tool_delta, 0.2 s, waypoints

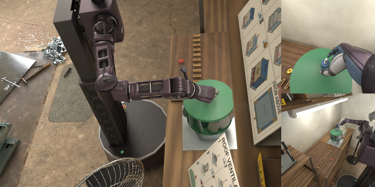R 84 1098 842, 13 86 49, 96 1 -26, 29, tips 13 11 104, 12 68 105, 5 36 63, -8 34 55, -18 32 49. Base. Camera 1356, -14 77 62, 98 18 0

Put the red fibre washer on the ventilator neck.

R500500481500499500501t500499500i500500500m500500500r500500499l500500500 B500500500
